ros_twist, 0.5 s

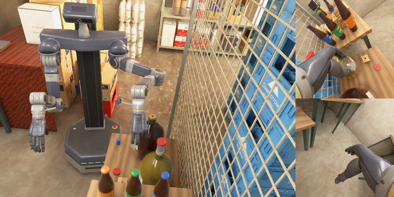R 531 -198 181, 0 0 -100, 100 0 0, 96, tips 15 -12 123, 21 106 124, 4 106 125, -13 107 122, -28 104 102. L 645 277 298, 1 0 -100, -100 6 -1, 30, tips 16 -23 124, 24 -68 125, 5 -67 125, -10 -43 56, -22 -42 51. Base. Camera 1356 174 1111, -78 16 -61, 14 99 9

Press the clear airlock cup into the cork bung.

right_twist: {linear: {x: 0.000, y: 0.001, z: 0.000}, angular: {x: 0.00, y: 0.00, z: 0.00}}
right_gripper: {position: 0.096}
right_thumb: {thumb_x: 0.000, thumb_y: 0.000, thumb_z: 0.000}
right_index: {index_x: 0.000, index_y: 0.000, index_z: 0.000}
right_middle: {middle_x: 0.000, middle_y: 0.000, middle_z: 0.000}
right_ring: {ring_x: 0.000, ring_y: 0.000, ring_z: 0.000}
right_little: {little_x: 0.000, little_y: 0.000, little_z: 0.000}
left_twist: {linear: {x: -0.129, y: 0.102, z: 0.151}, angular: {x: 0.00, y: 0.00, z: 0.00}}
left_gripper: {position: 0.015}
left_thumb: {thumb_x: 0.000, thumb_y: 0.000, thumb_z: 0.000}
left_index: {index_x: 0.000, index_y: 0.000, index_z: 0.000}
left_middle: {middle_x: 0.000, middle_y: 0.000, middle_z: 0.000}
left_ring: {ring_x: 0.000, ring_y: 0.000, ring_z: 0.000}
left_little: {little_x: 0.000, little_y: 0.000, little_z: 0.000}
cmd_vel: {linear: {x: 0.000, y: 0.000}, angular: {z: 0.000}}
